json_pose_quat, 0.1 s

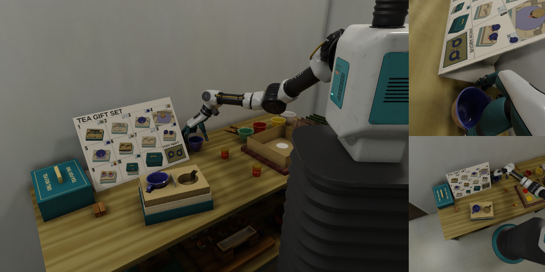R 505 -536 57, 0 0 -100, 97 25 0, 95, tips 15 -8 124, 23 102 126, 6 102 125, -10 40 66, -21 39 60. Base. Camera 325 694 673, 10 -90 -43, -99 -10 -3
{"arm": {"position": [0.505, -0.536, 0.057], "rotation": [0.002, -0.613, -0.790, 0.000], "gripper": 0.095, "thumb": [0.015, -0.008, 0.124], "index": [0.023, 0.102, 0.126], "middle": [0.006, 0.102, 0.125], "ring": [-0.010, 0.040, 0.066], "little": [-0.021, 0.039, 0.060]}, "base": [0.000, 0.000, 0.000]}

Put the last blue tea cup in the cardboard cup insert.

{"arm": {"position": [0.505, -0.536, 0.055], "rotation": [0.002, -0.613, -0.790, 0.001], "thumb": [0.015, -0.007, 0.124], "index": [0.024, 0.102, 0.125]}, "base": [0.000, 0.000, -0.001]}
